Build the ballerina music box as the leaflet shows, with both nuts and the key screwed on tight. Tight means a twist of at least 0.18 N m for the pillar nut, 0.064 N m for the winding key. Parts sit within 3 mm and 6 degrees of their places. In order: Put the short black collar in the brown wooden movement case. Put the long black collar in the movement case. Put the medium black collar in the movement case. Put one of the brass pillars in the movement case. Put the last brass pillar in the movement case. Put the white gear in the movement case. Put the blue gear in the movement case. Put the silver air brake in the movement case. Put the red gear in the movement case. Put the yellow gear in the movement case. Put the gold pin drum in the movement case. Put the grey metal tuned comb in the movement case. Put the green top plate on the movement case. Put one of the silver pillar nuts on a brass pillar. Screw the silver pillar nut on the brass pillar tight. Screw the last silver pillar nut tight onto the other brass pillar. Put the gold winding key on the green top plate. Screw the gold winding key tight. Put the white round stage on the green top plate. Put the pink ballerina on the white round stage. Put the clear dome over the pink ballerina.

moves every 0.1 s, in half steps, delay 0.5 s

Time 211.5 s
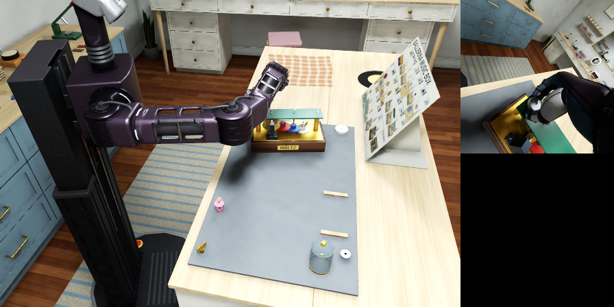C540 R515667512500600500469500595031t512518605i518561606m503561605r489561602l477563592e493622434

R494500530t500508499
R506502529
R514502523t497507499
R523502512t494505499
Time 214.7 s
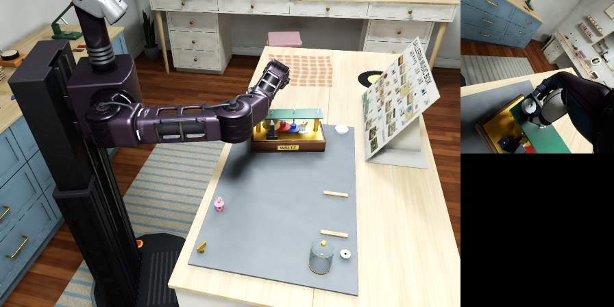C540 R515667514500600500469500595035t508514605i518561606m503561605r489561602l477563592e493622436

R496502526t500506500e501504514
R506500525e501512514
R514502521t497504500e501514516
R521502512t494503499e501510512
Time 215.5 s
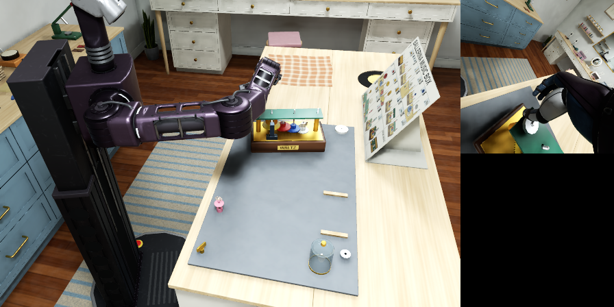C540 R511666520500600500469500595029t518520605i518561606m503561605r489561602l477563592e493621441

R498504474t500490502
R486504475t502490502
R477502480t505494501
R473500492t506498500
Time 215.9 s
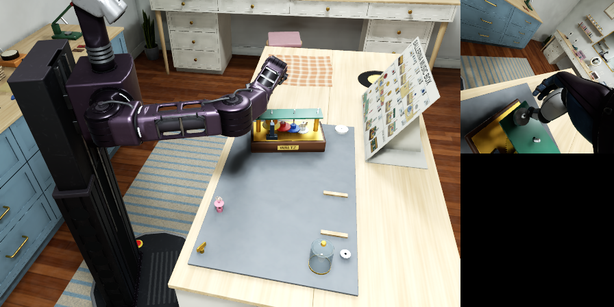C540 R516666520500600500469500595024t509525603i518561606m503561605r489561602l477563592e493622442

R474500502t505501500
R475502512
R479502518t502503500
R486502525t501505500
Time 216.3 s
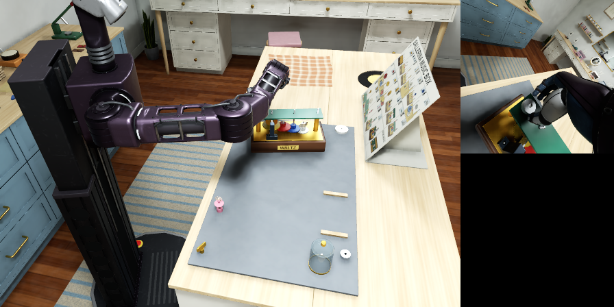C540 R515667514500600500469500595035t509514605i518561606m503561605r489561602l477563592e493622436

R496502528t500505499
R506502525t498506499
R514502521t496506499
R521502514t494505499e501500514
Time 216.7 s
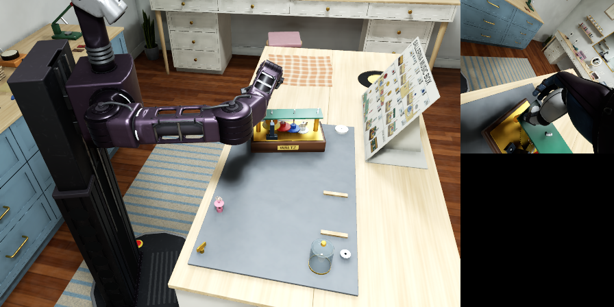C540 R511666516500600500469500595036t514513605i518561606m503561605r489561602l477563592e493622435

R524502504t492501500e500500504
R525502490t492498500e502508496
R519502481t493495501
R508504477t496493501
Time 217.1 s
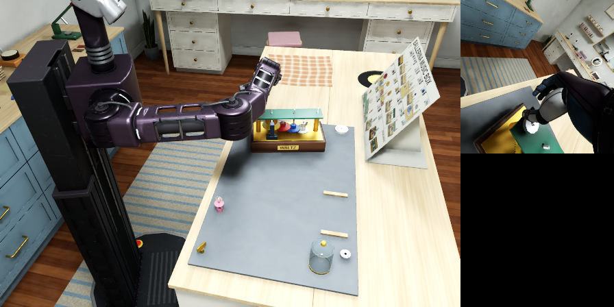C540 R511666520500600500469500595029t519520604i518561606m503561605r489561602l477563592e493622440

R498504474t499491502
R490502469t502490502
R484502469t505491502
R486500479t506495501
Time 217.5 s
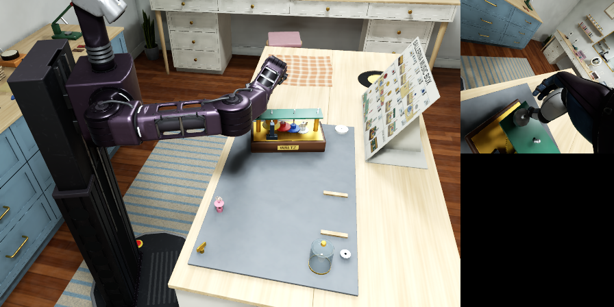C540 R516666519500600500469500595024t509525603i518561606m503561605r489561602l477563592e493622442

Rt504501500
Rt502503500
R498502504
Rt500502500
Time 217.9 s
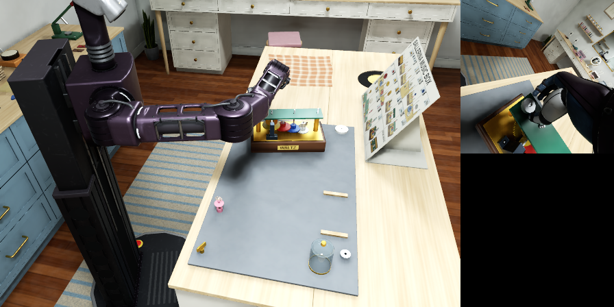C540 R516667513500600500469500595033t509515605i518561606m503561605r489561602l477563592e493622435

hold
hold
hold
hold
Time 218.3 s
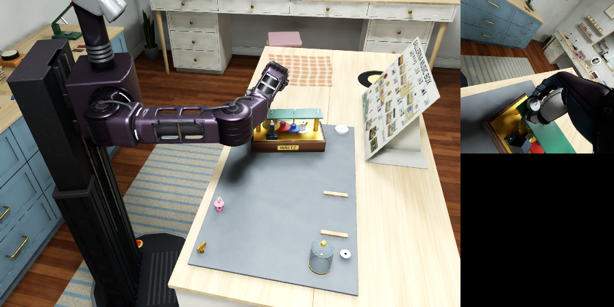C540 R515666512500600500469500595032t512517605i518561606m503561605r489561602l477563592e493622434

hold
R496502500t500507500i500494500m500495500r500495500l500496500
R494502500500506500500
R494502502500542500500t500507500i500493500m500495500r500495500l500496500e495480465
R496500502498580500500t500502500i500495500m500495500r500495500l500495500
R494500502500594500500t502510497i499495498m500498499r500494500l500493500e486426467
R494502504500588500500t503518494i499491497m500496498
R496502504500584500500t504523492i499489496m501495497e486438499
R496500504500588500500t504523491i499487495m501493497e496482502
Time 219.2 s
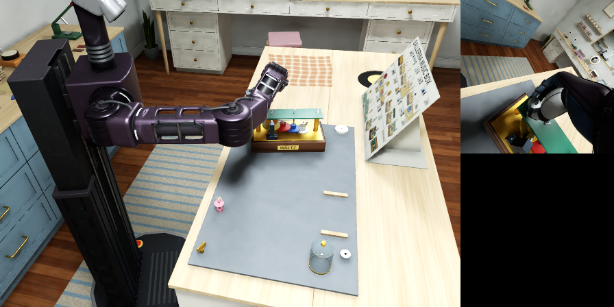C540 R515667512500600500480500598021t512522605i518555606m503556606r489556602l477559592e492620432

R498500506500590500500i499486495
R500502504500598500500t502520492m500491496
R500500504500604498500m500491497
R500500504500610498500e493476570
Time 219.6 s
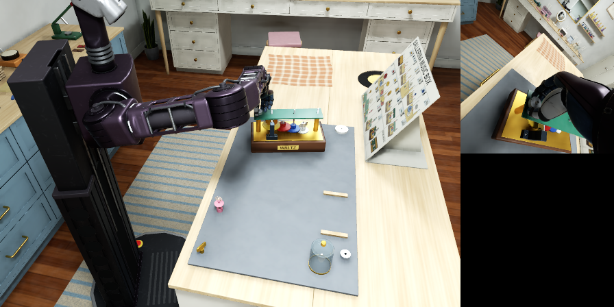C540 R515667512500600499543501590018t512525604i518555606m503556605r489550602l476552592e489604431

R500500502500612500500e475448590
R500500500500614500500
R500500500498612498500e471476588
R498500498498590500500e468476574
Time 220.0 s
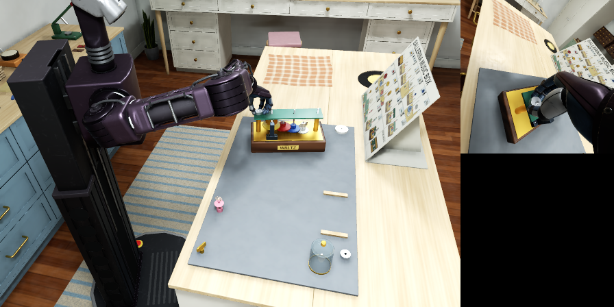C540 R515667513499600500590501543016t514527604i519554605m503557605r489550602l477552592e490603440

R496498498500562498500t500520493e472478550
R496498500500532498500
R496498500500512500500e498496500
hold
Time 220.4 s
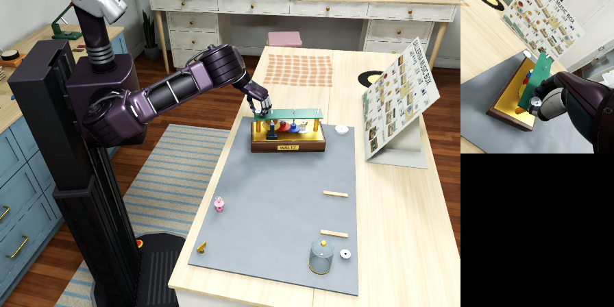C540 R515667513499600500593501464016t514527604i519554605m503557605r489550602l477552592e484595461

hold
R494498498t499518493i498488496
R496496498500490500500t499508498i499495499m500496499
R494496498498456502500t500499500i500501500m500501500e531510438
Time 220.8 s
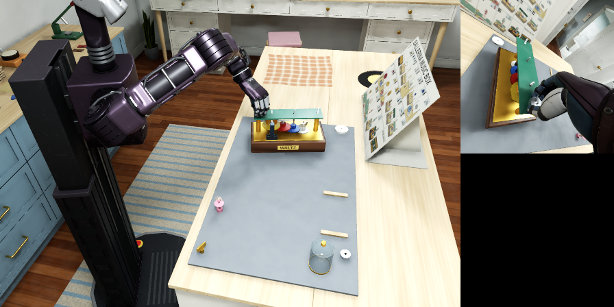C540 R516667513500600500579500438016t514527604i519554605m503557605r489550602l477552592e479592471

R494498498500420500500t500498500i501502500m500503500r500503500l500503500e548524397
R496500500502402500500t499496500i501504500m500505500r500505500l500505500
R496502502500396500500t498492500i500506500m500506500r500508500l500508500
R494500504500396500500t498493500i499505500m500502500r500509500l501508500
